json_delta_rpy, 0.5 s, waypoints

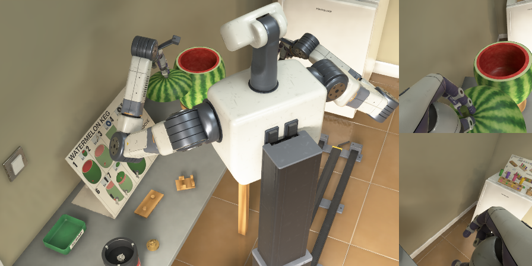R 525 -340 299, 31 32 -90, 85 -51 11, 25, tips 15 19 124, 15 75 126, 6 43 74, -10 40 66, -21 39 59. L 535 113 399, -9 -24 -97, -97 24 3, 3, tips 15 -36 124, 24 -52 125, 6 -57 125, -10 -43 56, -22 -42 51. Base. Camera -912 582 1593, 66 -27 -70, -42 -91 -5

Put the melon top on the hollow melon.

{"right": {"position": {"x": -0.5, "y": 0.4, "z": 0.8}, "rotation": {"roll": 0.0, "pitch": -0.1, "yaw": 0.0}, "thumb": {"thumb_x": 0.1, "thumb_y": -0.3, "thumb_z": -0.1}, "index": {"index_x": -0.2, "index_y": 0.8, "index_z": 0.0}, "middle": {"middle_x": -0.1, "middle_y": 0.0, "middle_z": 0.1}, "ring": {"ring_x": -0.1, "ring_y": 0.3, "ring_z": -0.5}, "little": {"little_x": 0.9, "little_y": -0.3, "little_z": -0.2}}, "left": {"position": {"x": 67.5, "y": -66.0, "z": 76.7}, "rotation": {"roll": 3.0, "pitch": -0.2, "yaw": 6.6}, "grip": 0.00, "thumb": {"thumb_x": 2.4, "thumb_y": -19.0, "thumb_z": -7.3}, "index": {"index_x": -1.9, "index_y": 7.4, "index_z": -2.9}, "middle": {"middle_x": -0.1, "middle_y": 9.5, "middle_z": -4.7}, "ring": {"ring_x": -0.2, "ring_y": 0.6, "ring_z": -0.2}, "little": {"little_x": 0.4, "little_y": 0.0, "little_z": -0.1}}, "base": {"forward": 0.1, "left": -0.1, "turn_left": 0.0}}
